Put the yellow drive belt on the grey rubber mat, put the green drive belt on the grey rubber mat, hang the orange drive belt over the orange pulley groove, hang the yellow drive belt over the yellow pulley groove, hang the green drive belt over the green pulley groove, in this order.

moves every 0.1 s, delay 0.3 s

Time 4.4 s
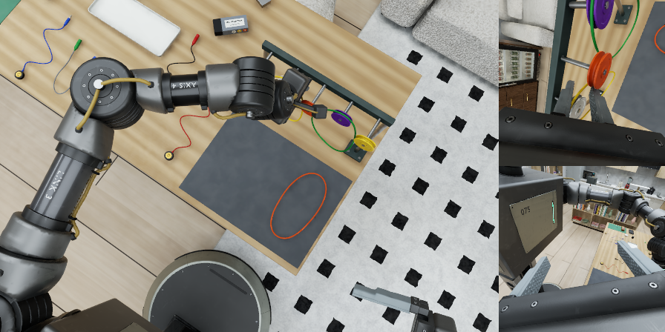C579 R533647221408529528516464592110e608675154 L530718338539583539453555431026e442654311

L501502500500500500474
hold
hold
hold
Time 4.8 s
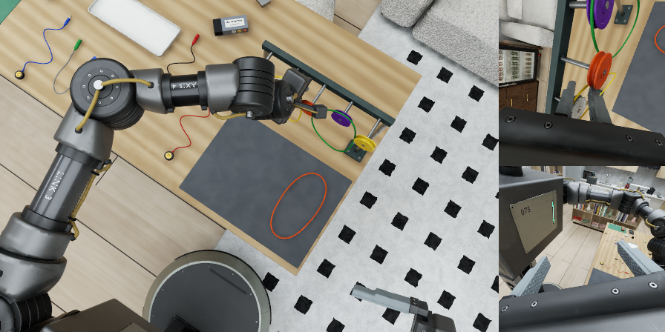C579 R533647221408529528516464592110e608675154 L530718338539583539453555431008e442654311

hold
hold
hold
hold
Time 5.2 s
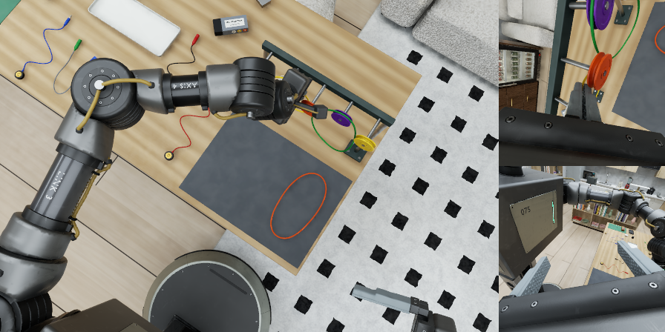C579 R533647221408529528516464592110e608675154 L530718338540583539453555431002e442654311

hold
L499501500
hold
hold
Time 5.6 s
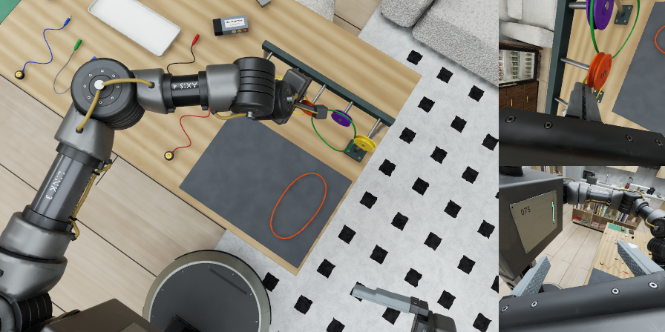C579 R533647221408529528516464592110e608675154 L530718338540583539453555431002e442654311

hold
hold
hold
L498491500500500500504
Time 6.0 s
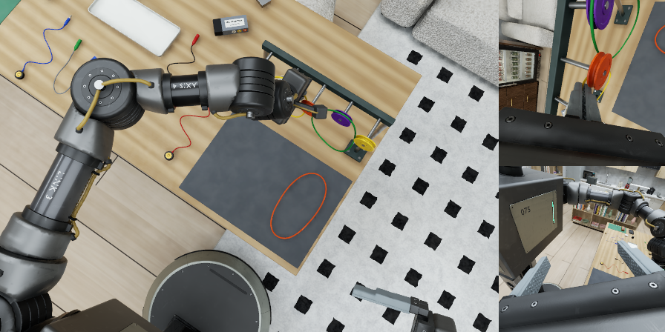C579 R533647221408529528516464592110e608675154 L530718338540583539453555431002e442654311

L496480499
L492473496500499499500
L489475491499498499500
L484485485497495498500
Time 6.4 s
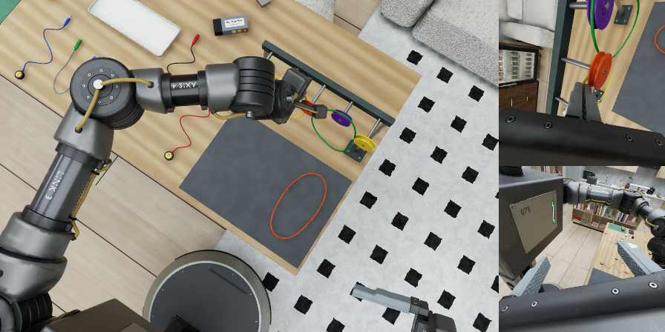C579 R533647221408529528516464592110e608675154 L529715338540583539453555431002e441652311

L481496480496492497500e484488504
L472508478494488495500e478490506
L464516480493486494500e472495508
L454525484492483493500e464498509
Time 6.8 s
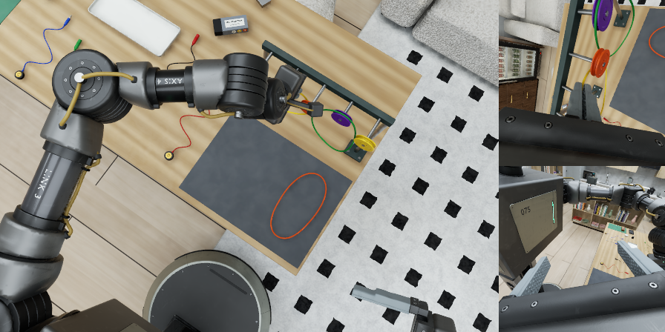C579 R533647221408529528516464592110e608675154 L524709333540583539458554427002e437648312

L450530488491482492500e461504509
L447534491491481492500
L448534491491482492500
L448534491491482492500
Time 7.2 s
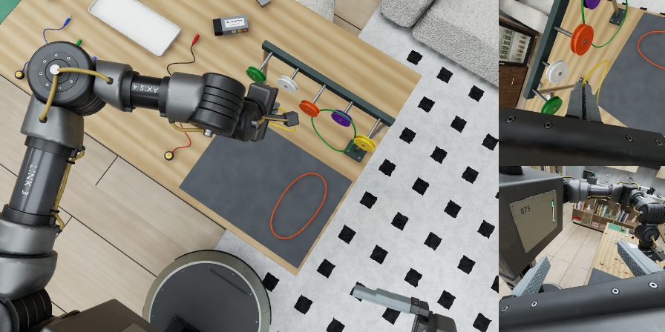C579 R533648221408529528516464592110e608675154 L509716326539583540479550416002e425649316

L448534491491482492500
L448534491491482492500
L450534491491482493500
L461534487493484494500
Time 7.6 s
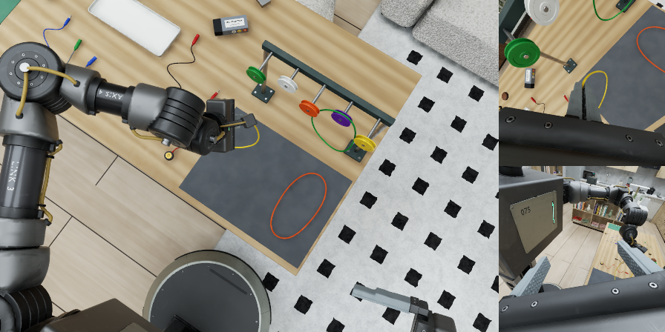C579 R533647221408529528516464592110e608675154 L489728323539584539505541409002e408657318

L477534483494487494500
L500536476495489495500
L519537471495489495500
L533538466495489496500
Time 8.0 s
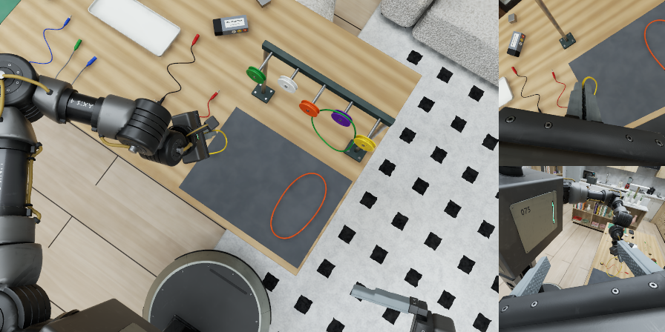C579 R532647221408529528516464592110e608675154 L474740319538584539527530409002e395667317

L538538464495488495500e561523496
L539537464495488495500e562524491
L538537463494488495500e558526487
L537538463494489495500e553529483
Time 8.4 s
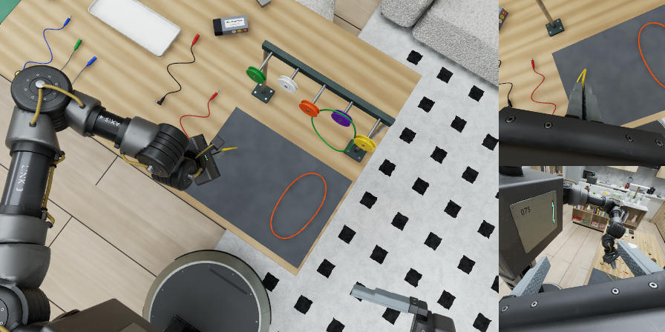C579 R533647221408529528516464592110e608675154 L483754307537584539542522412002e410678316

L538538464494488494500e549530479
L537539465495488494500
L535540467495489495500e534536473
L529542471495490495500
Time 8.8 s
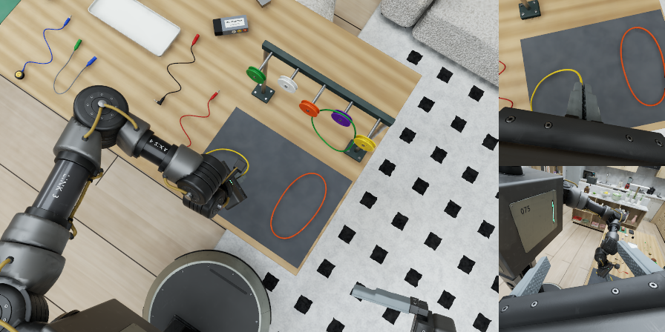C579 R532647221408529528516464592110e608675154 L497768293537585538557512418002e430690310

L523541478496491495500
L515535485497493496500
L509527491497495497500
L504516497
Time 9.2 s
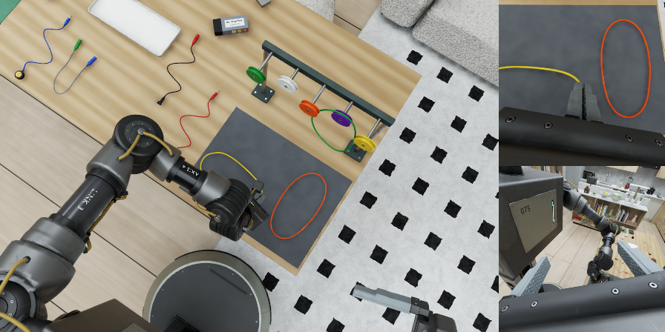C579 R533647221408529528516464592110e608675154 L509782282536585538568504427002e440703300

hold
L500502501500500500500
hold
hold
